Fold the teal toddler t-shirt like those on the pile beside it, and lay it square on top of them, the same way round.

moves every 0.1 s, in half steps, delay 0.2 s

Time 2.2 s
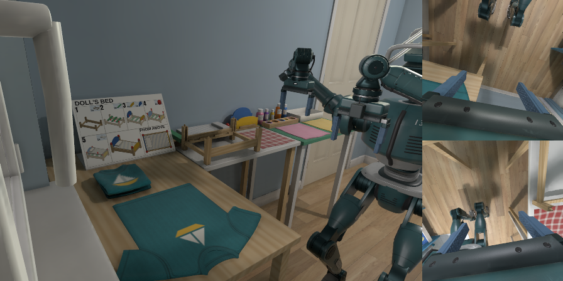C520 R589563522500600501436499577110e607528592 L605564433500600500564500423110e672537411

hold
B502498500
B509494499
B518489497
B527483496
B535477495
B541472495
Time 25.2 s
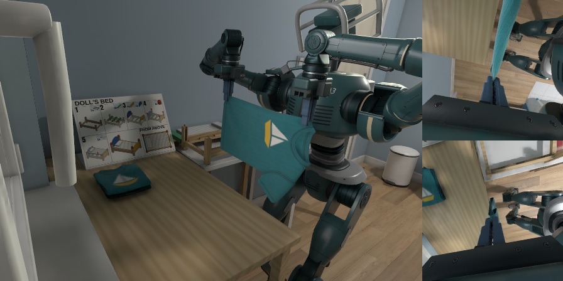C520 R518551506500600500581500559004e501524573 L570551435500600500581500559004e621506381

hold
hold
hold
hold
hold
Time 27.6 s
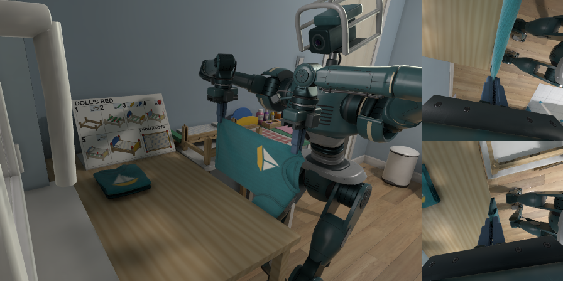C520 R512572502500600500581499558004e499532573 L564572431500600500581500559004e617515378

R462526471 L462526471
R462526471 L462526471
R462528471 L462530471
R463532474499500502500 L463530474
R465532475 L465532475
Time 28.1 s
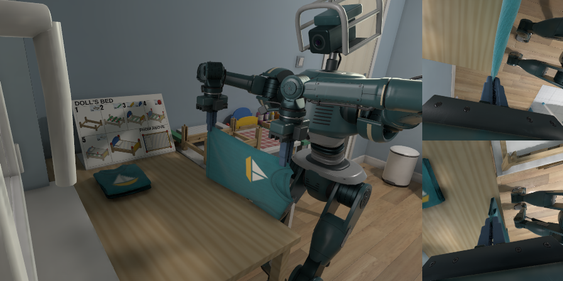C520 R503579495501600501581499558004e497534568 L554579424500600500581500559004e613520377

R465532475 L466532473e484512502
R465534475 L466534473e483510504
R465536475 L463534474
R465536475 L465536475
R465534475e493508475 L465536475
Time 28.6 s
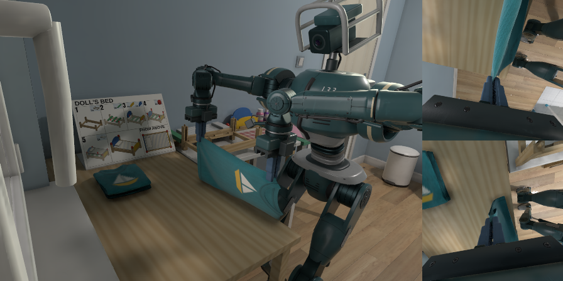C520 R494586488500600500581500558004e494537562 L545586418500600500581500559004e608524377

R465536475e494506474 L466536473
R463536474 L466534473
R465534475 L465536475
R467534476 L465534475
R467534476 L467534476
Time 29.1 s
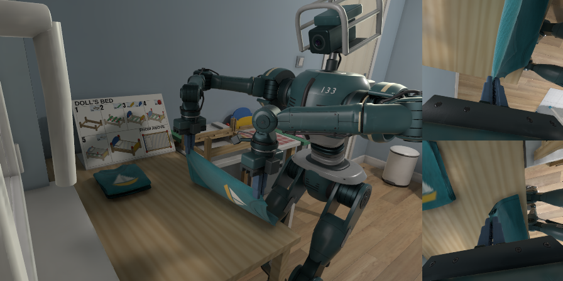C520 R485596482500600500581500558004e492540555 L536596411500600500581500559004e602529378

R467534476 L467534476
R469534476 L467534476
R469534476 L469534476
R468532478 L470532477
R470530479 L470530477
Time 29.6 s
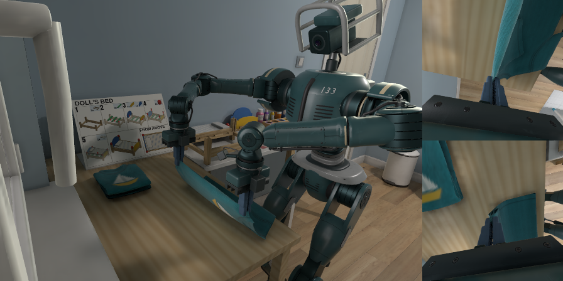C520 R475606475500600500581500558004e491544547 L526606404500600500581500559004e596535381

R472530480 L472530480
R472528480 L472528480
R473526480 L473526480
R475526481 L473524480
R475524481 L475524481
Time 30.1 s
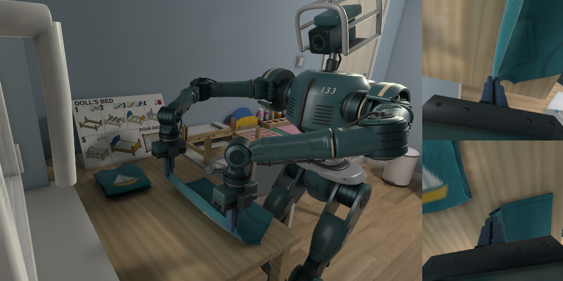C520 R467614469500600500581500558004e491548538 L518614398500600500581500559004e590541384

R475522483 L475522481
R475520481 L475522481
R475520481 L475520483
R477520482 L477520482
R478518485 L479518483
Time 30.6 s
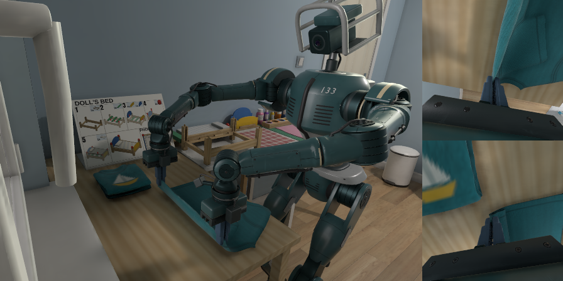C520 R460620464500600500581500558004e492552530 L511620393500600500581500559004e584547389

R478516485 L478516485
R478516485 L478516485
R478516485 L479516483
R480516485 L480516485
R489510491 L487510490
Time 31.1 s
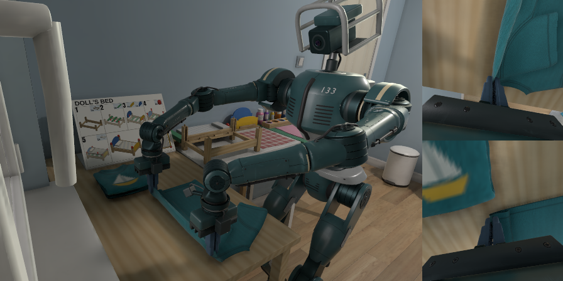C520 R454625460500600500581500558004e494555521 L505625389500600500581500559004e578552396

hold
hold
hold
hold
hold
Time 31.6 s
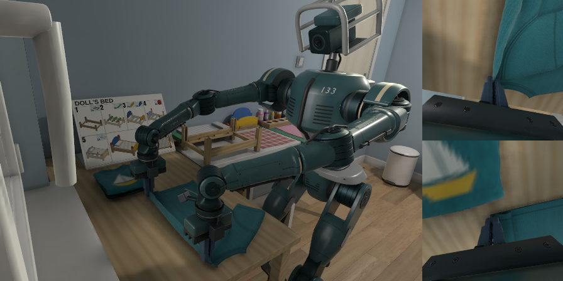C520 R452627458500600500581500558004e496557516 L503627387500600500581500559004e575554400

R498500499500498500532 L500500500500500500532
hold
R500500500500500500500
hold
hold
hold
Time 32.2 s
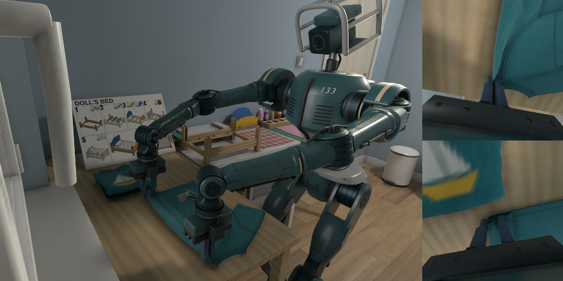C520 R451627458500600500581500559024e496557516 L503627387500600500581500559004e575554400

hold
hold
hold
hold
hold
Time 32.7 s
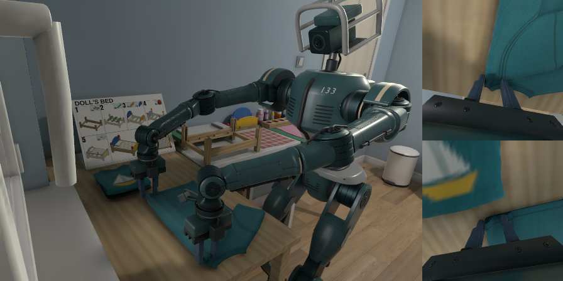C520 R451627458500600500581500559036e496557516 L503627387500600500581500559036e575554400

hold
R500492500 L498492499
R499480497 L498480499
R499470497 L498470499
R499468497 L498468499
R498468499 L498466499
R498468499 L499468497
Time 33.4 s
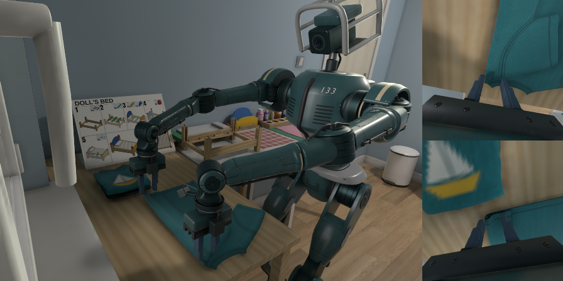C520 R451624457500600500581500559036e495555516 L502624387500600500581500559036e575553400

R498476499 L499476497
R498488499 L498488499
hold
R500500500
hold
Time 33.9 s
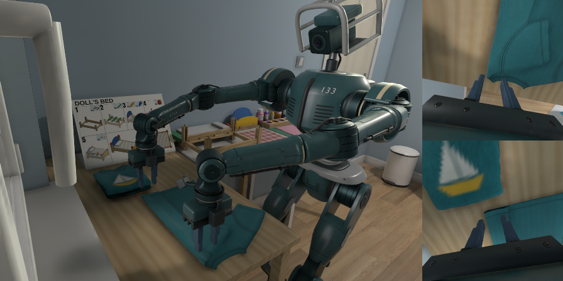C520 R451617457500600500581500559036e495552517 L502617386500600500581500559036e575549399

hold
R510488508 L511486515
R521476517 L523472529
R528468522 L532462537
R530470523 L534464544
R533474524 L538470550
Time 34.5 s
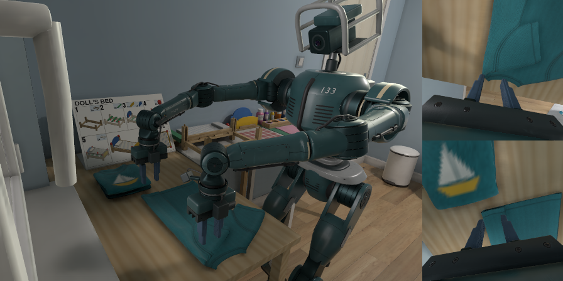C520 R454614459500600500581501559036e493550521 L505613390500600500581500559036e578546395

R538478529 L543476554e532464474
R541486532e495482548 L547486558e531468478
R545494533e497488549 L550494564e525478482
R548500535e499494549 L552500569e524486484
R549504538 L555502572e521490487
